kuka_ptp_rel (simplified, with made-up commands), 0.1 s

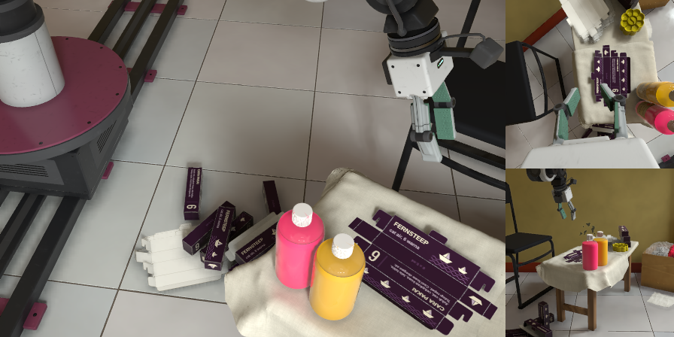R joints 23 75 135 0 65 4, 884 -369 527, 39 -17 -90, -46 -89 -3, 43. Torso joints 155. Camera 699 -933 1028, -11 68 -72, 99 15 -1

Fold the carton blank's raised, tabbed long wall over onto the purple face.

PTP_REL {A1 -0.01, A2 0.15, A3 0.06, A4 0.00, A5 0.00, A6 0.01}
SET_torso({t1 -3.7})
